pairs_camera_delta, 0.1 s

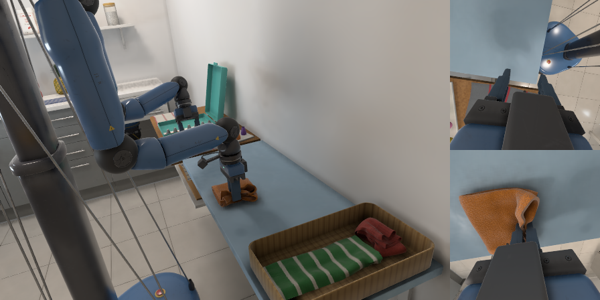R 33 146 947, 12 92 38, 33 32 -89, 10. L -142 -60 1253, 25 97 -1, -93 23 -27, 60. Base. Camera 540, -11 -91 -40

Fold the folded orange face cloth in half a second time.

R: position x=-1 y=+2 z=+1 rotation rx=-0.4 ry=-0.4 rz=-0.1 grip=+10 | L: position x=+0 y=+0 z=+0 | base forward=+0 left=+0 turn_left=+0.0
